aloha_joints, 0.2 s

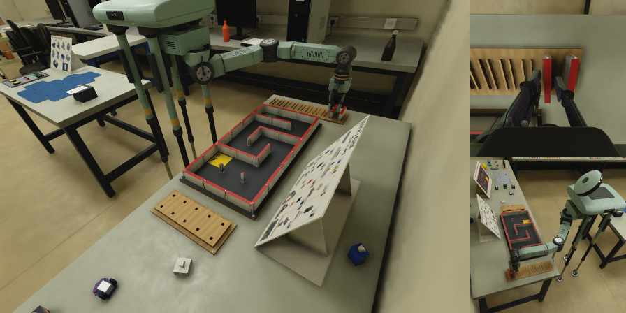R joints -57 97 94 59 82 90 88, 814 298 813, 0 0 -100, 100 0 0, 25. Torso joints 597. Base. Camera 1021 -807 1382, -48 60 -64, 82 57 -7
[-0.988, 1.687, 1.640, 1.035, 1.434, 1.568, 1.532, 0.21, 0.597, 0.000, 0.000, 0.000]

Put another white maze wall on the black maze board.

[-0.990, 1.678, 1.646, 1.040, 1.439, 1.558, 1.529, 0.00, 0.597, 0.000, 0.000, 0.000]
